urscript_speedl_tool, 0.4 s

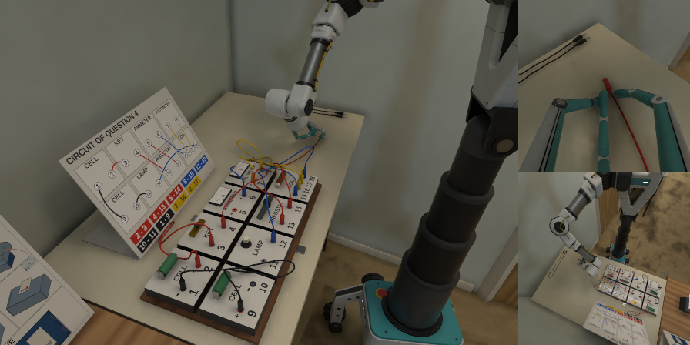R 205 687 1143, 48 70 52, 15 52 -84, 20, tips 0 -2 198, 23 14 199, 18 -11 178. Base. Camera 711, 0 60 80, 100 0 0

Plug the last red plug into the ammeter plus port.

speedl(in_tool([0.013, -0.007, 0.066, 0.00, 0.00, -0.02]), a=5)
rq_move(225)
set_thumb([0.000, 0.000, 0.000])
set_index([0.000, 0.000, 0.000])
set_middle([0.000, 0.000, 0.000])
set_base([0.000, 0.000, 0.000])
